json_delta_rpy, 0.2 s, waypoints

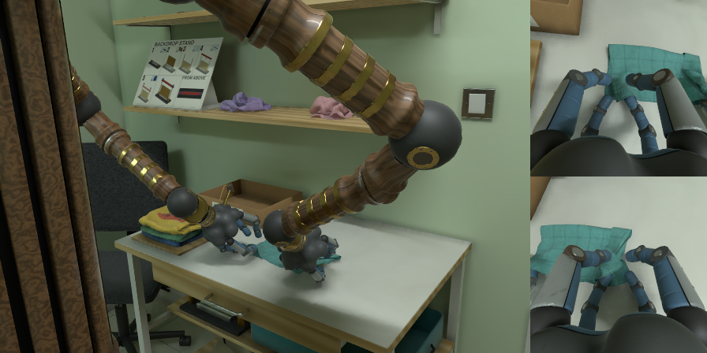R 617 -125 45, 76 15 -63, -40 -65 -64, 43, tips 0 -31 179, 31 0 179, 0 31 179, -31 0 179. L 617 113 45, 76 -16 -63, 40 -65 64, 43, tips 0 31 179, 31 0 179, 0 -31 179, -31 0 179. Base. Camera -357 -725 617, 76 59 -28, 61 -79 -4

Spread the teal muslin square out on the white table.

{"right": {"position": {"x": -23.8, "y": -0.2, "z": 11.3}, "rotation": {"roll": 0.5, "pitch": 1.1, "yaw": -0.5}, "grip": 0.23, "thumb": {"thumb_x": 0.0, "thumb_y": -0.3, "thumb_z": 0.0}, "index": {"index_x": 1.2, "index_y": 0.0, "index_z": 0.0}, "middle": {"middle_x": 0.0, "middle_y": 1.3, "middle_z": 0.0}, "ring": {"ring_x": -0.6, "ring_y": 0.0, "ring_z": 0.0}}, "left": {"position": {"x": -23.7, "y": -0.1, "z": 12.4}, "rotation": {"roll": -1.3, "pitch": 0.9, "yaw": 1.5}, "grip": 0.23, "thumb": {"thumb_x": 0.0, "thumb_y": 0.1, "thumb_z": 0.0}, "index": {"index_x": 1.3, "index_y": 0.0, "index_z": 0.0}, "middle": {"middle_x": 0.0, "middle_y": -1.3, "middle_z": 0.0}, "ring": {"ring_x": -1.4, "ring_y": 0.0, "ring_z": 0.0}}}
